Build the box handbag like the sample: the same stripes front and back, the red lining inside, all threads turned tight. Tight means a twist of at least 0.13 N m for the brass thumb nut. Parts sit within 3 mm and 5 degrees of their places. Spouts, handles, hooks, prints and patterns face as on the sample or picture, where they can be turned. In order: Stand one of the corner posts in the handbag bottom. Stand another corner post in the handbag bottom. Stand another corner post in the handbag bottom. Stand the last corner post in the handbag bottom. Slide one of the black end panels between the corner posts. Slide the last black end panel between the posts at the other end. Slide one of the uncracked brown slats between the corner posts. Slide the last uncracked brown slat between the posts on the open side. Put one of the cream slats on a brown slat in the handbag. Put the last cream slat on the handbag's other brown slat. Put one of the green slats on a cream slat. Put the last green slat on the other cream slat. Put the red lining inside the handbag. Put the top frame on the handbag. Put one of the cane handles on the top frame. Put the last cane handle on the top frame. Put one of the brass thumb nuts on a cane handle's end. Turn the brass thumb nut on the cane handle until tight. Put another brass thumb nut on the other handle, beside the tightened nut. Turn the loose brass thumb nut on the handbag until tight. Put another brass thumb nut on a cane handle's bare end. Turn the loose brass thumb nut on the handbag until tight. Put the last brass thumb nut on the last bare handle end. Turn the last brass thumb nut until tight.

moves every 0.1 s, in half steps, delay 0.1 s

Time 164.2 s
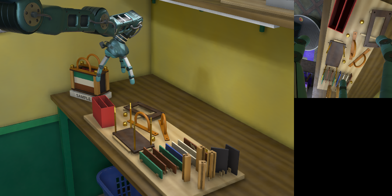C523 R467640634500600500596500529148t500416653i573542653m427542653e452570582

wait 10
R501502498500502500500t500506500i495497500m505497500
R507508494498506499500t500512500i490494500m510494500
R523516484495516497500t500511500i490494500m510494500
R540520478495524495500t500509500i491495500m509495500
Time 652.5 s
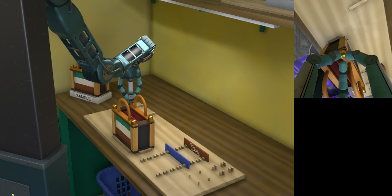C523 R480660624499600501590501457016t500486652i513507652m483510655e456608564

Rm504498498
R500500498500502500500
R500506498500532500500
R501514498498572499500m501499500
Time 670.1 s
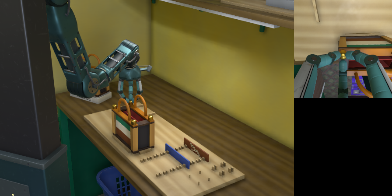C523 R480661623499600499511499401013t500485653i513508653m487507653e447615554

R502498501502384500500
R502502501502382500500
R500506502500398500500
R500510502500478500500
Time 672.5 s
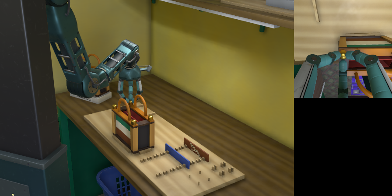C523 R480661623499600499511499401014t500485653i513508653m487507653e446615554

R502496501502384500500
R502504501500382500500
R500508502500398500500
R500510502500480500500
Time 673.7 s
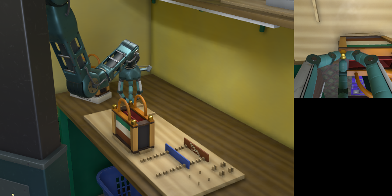C523 R480661623499600499511499401014t500485653i513508653m487507653e446615554

R502496501502384500500
R503504503500382500500
R500510502500398500500
R500510502500480502500
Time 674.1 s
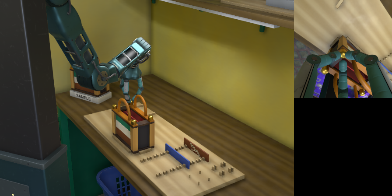C523 R480661623501600500582499443013t500485652i513507652m487507653e455609563

R500510500500566500500
R499508496500610500500
R499508496500620500500
R500504498500622500500
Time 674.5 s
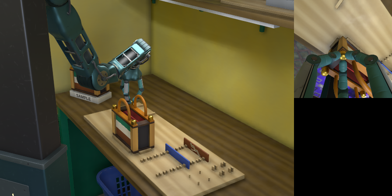C523 R480661623500600500550500413013t500485652i513508652m487507653e449614555

R500498500500606500500
R498494500500524500500
R500492500502438500500
R502492500502394500500
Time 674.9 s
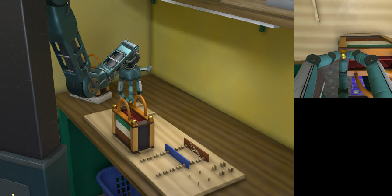C523 R480661623499600499511499401014t500485653i513508653m487507653e446615554

R502496501502382500500
R502502501500382500500
R500504502500390500500
R499502502500430502500
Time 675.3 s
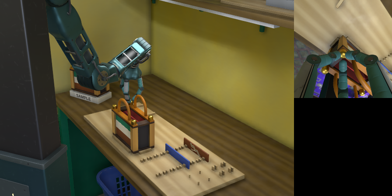C523 R480661623500600500582500443013t500485652i513507653m487507653e455609563

hold
R500500498500496500500
hold
hold
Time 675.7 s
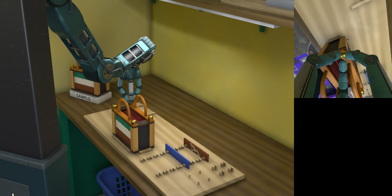C523 R480661623500600500592500462013t500485652i513507653m487507653e456608565

R500508502500550500500
R502514501500598498500
R500512498500616500500
R500508498500618500500
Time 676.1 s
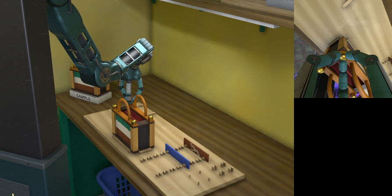C523 R480662624500600500566499425013t500485652i513507652m487508653e451613558

R500504498500620500500
R500498500500604500500
R498494500500522500500
R500492500500436498500
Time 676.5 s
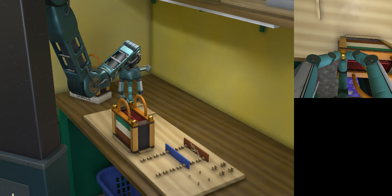C523 R480661624499600500498499400014t500485653i513508653m487508653e445616553

R502494500501392498500
R502498500502382500500
R500502502500380502500
R500506502500398502500
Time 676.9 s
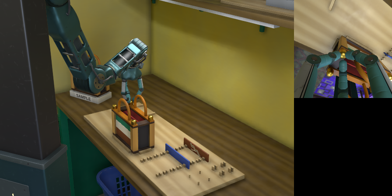C523 R480660623501600500568499427013t500485652i513507653m487507653e453611560

R500510502500480502500
R500512500498566500500
R500510498500610498500
R500508498500620498500
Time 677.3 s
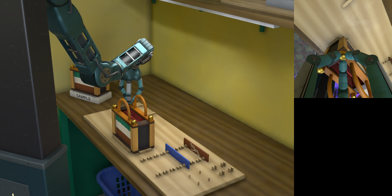C523 R480662624500600499567500426013t500485652i513507652m487508653e451613558

R500504498500622500500
R500498500500606500500
R498494500502524500500
R500492500502436500500
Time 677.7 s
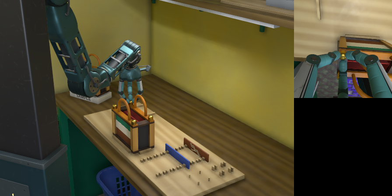C523 R480661624499600499498499400014t500485653i513508652m487507653e445616552

R502492500502392500500
R502496501502384500500
R502504501500384500500
R500508502500398500500
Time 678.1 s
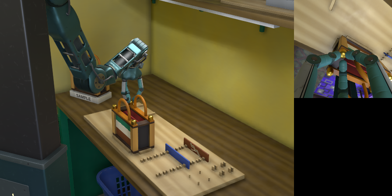C523 R480660623500600500568500427013t500485652i513507653m487507653e453611560

R499510502500478502500
R500512500500566500500
R500510498500610500500
R499508496500620500500
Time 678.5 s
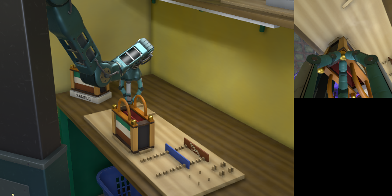C523 R480662624500600500567500426013t500485652i513507652m487508653e451613558

R500504498500622500500
R500498500500606500500
R498494500500524500500
R498492500500436498500
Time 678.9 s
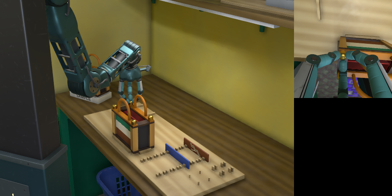C523 R480661624499600499498499400014t500485653i513508653m487507653e445616553

R502494500502392500500
R502496501502384500500
R502502501500382500500
R500508502500398502500
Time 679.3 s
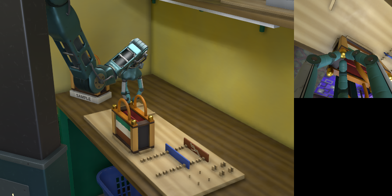C523 R480660623501600500568499427013t500485652i513507653m487507653e453611560

R500510502500480502500
R500512500500566500500
R500510498500610498500
R500508498500620498500
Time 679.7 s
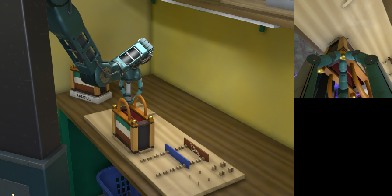C523 R480662624500600500567500426013t500485652i513507652m487508653e451613558

R500504498500622500500
R500498500502606500500
R498494500502524500500
R500492498502436500500m501500499
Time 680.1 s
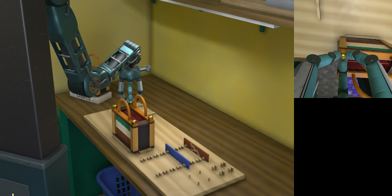C523 R480661624500600499499499400014t500485653i513508653m487508653e445616552

R502494500500394500500
R502496501500384500500
R503502503500382500500
R500508502502398501500m499500501
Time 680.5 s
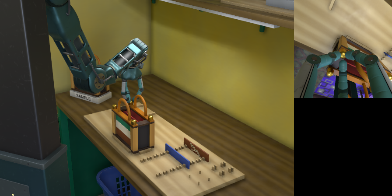C523 R480660623500600499568499427012t500485652i513507653m488507652e453611561

R499510502500478502500
R500512500500566500500
R500510498500610498500
R499508496500620498500
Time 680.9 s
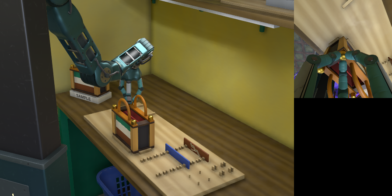C523 R480662624500600500567500426013t500485652i513507652m487508652e451613558

R500504498500622500500
R500498500500606500500
R498494500502524500500
R500492500502436500500
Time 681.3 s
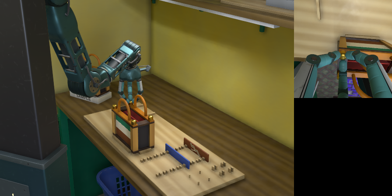C523 R480661624499600499498499400014t500485653i513508653m487507653e445616553

R502492500502394500500
R502496501502384500500
R500504502500382500500
R500508502500398500500
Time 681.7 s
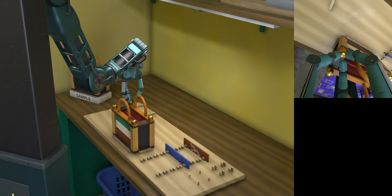C523 R480660623500600500568500427013t500485653i513507653m487508653e453611560

R500510502500478502500
R500512500500566500500
R500510498500610500500
R500508498500620500500
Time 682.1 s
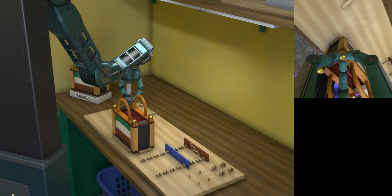C523 R480662624500600500567500426013t500485652i513507652m487508653e451613558

R500504498500622500500
R500498500500606500500
R498494500500524500500
R500492500501436498500m501499499
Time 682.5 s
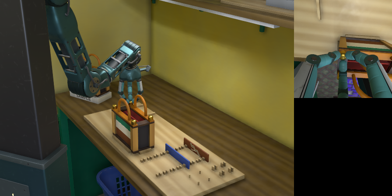C523 R480661624499600499498499400014t500485653i513508652m487508653e445616553

R502492500502392500500
R502496500502384500500
R502502501500382500500
R501506504500390500500m499500501
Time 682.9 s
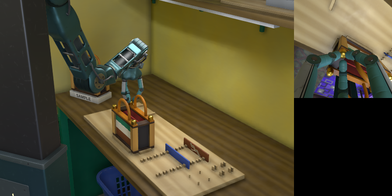C523 R480661623500600500568500427012t500485652i513507653m488507652e453611560

R499502502500430502500
R498500500
hold
R500500500500500500500
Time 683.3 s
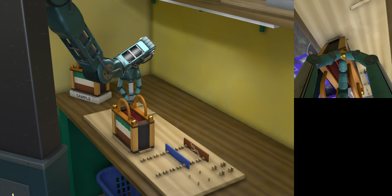C523 R480661624500600500592500461013t500485652i513507653m487507653e456608565

R500500500
hold
R500502500500508500500
R502508500500550500500
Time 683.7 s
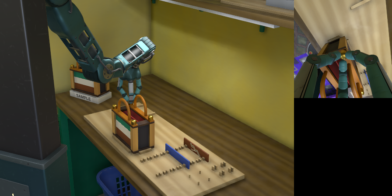C523 R480661624500600500592500461013t500485652i513508653m487507653e456608564

R502512500500594498500
R500510498500614498500
R500508498500618500500m501500499
R500504498500620500500
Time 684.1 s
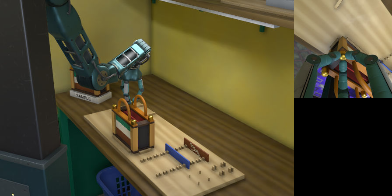C523 R480662624500600500548499413013t500485652i513507652m487508653e449614556

R498498500500604500500
R498494500502522500500
R500492498500434500500
R501494498500390500500
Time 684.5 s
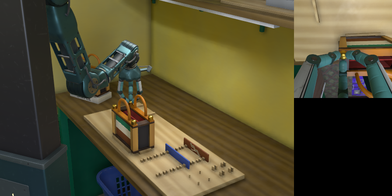C523 R480661624500600500511500401014t500485653i514508653m487507652e446615554

R502496501502382500500
R501504504500382500500
R501508504500398500500
R500510502500480502500m500500501
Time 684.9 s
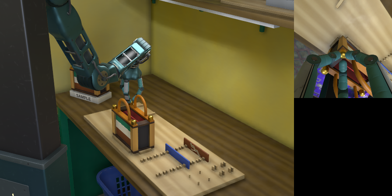C523 R480661624501600500582499443013t500485652i513507652m487507652e455609563

R500510498500566500500
R499510496500610500500
R500508498500620500500
R500504498500622500500
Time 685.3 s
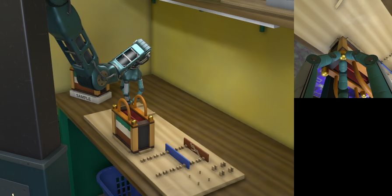C523 R480662624500600500549500413013t500485652i513508652m488507652e449614556

R498498500500606500500
R498494500502524500500
R500492500502436500500
R502492500500392500500
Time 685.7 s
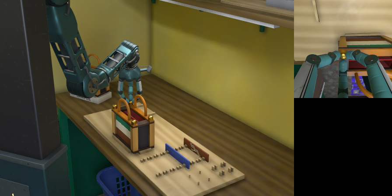C523 R480661623499600499511499401014t500485653i514508653m487507653e446615554

R502496501502384500500
R502504501502382500500
R500508502500398500500
R500510502500478500500
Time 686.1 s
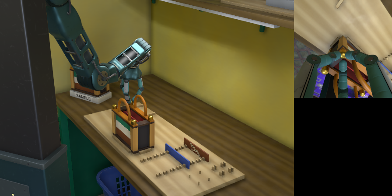C523 R480661623500600500582500443013t500485652i513507652m487507653e455609563

R500512500500566500500
R500510498500610500500m501500499
R500508498500620500500
R500504498500622500500
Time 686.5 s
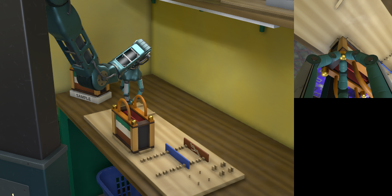C523 R480662624500600500549500413013t500485652i513508652m487507652e449614556

R500498500500606500500
R500494500502526500500
R500490500502438500500
R502492500500392500500
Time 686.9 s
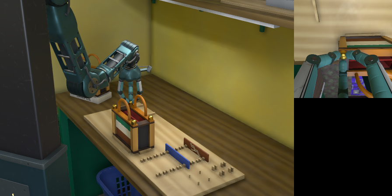C523 R480661624499600499511499401014t500485653i514508653m487507652e446615554

R502496501502382500500
R502504501502382500500
R500508502500398500500
R499510502500478500500
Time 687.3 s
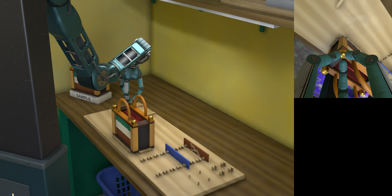C523 R480661623500600500582500443013t500485652i513507653m487507652e455609563

R500512500500566500500
R499510496500610500500
R500506498500622500500
R500502500500622500500
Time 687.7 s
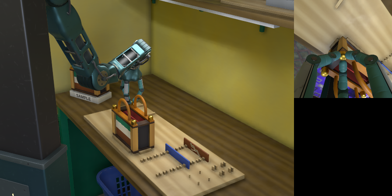C523 R480662624500600500550500413014t500485652i514508653m487508652e449614556

R500498500500606500500
R502492500502524500500
R502490500502436500500i498499499
R502492500502394500500
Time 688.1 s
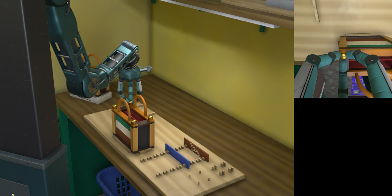C523 R480661624499600499512499401014t500485653i514508653m487507652e447615554

R502498500502384500500
R500504502500382500500
R501508504500398500500
R500510502500480500500
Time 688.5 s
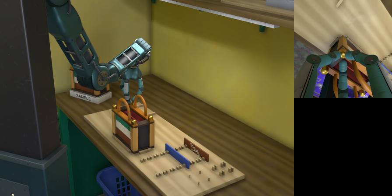C523 R480661624500600500582500443013t500485652i513507652m487507652e455609563

R500510500500566500500
R500508498500610500500
R500508498500620500500i501500501
R500504498500622500500
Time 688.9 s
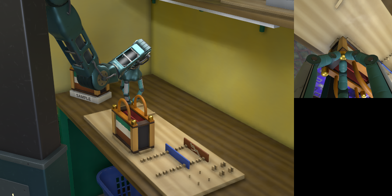C523 R480662624500600499549500413014t500485652i513508652m487508652e449614556

R500498500500606500500
R502492500501524498500
R501490498501436498500i498499499
R502492500502394500500
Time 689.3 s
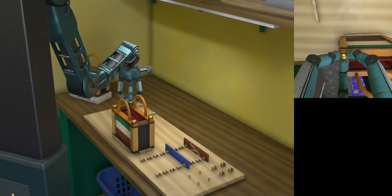C523 R480661624500600499511499401014t500485653i514508653m487507652e446615554

R502498501502384501500
R503504503500382500500
R501508504500398500500
R499510502500478502500
